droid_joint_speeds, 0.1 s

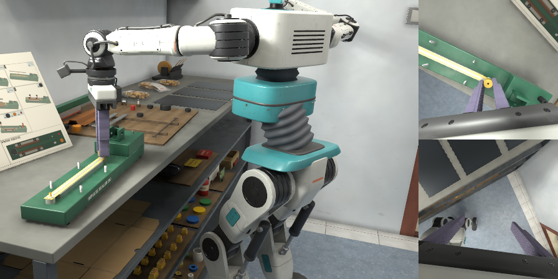R joints 106 81 -84 113 -79 109 -138, 360 -399 198, 0 0 -100, -13 -99 0, 128. L joints 84 139 -91 110 92 -84 40, 83 622 68, -1 0 -100, 93 -36 -1, 22. Torso joints 329. Base. Camera -812 1140 428, 68 -67 -30, -69 -72 5

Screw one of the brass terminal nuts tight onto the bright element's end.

[0.00, 0.01, 0.00, 0.00, 0.00, 0.00, -0.01, 0.00, -0.07, -0.06, 0.02, -0.02, 0.02, -0.02, -2.03, 1.00, 0.001, 0.000, 0.000, 0.00]
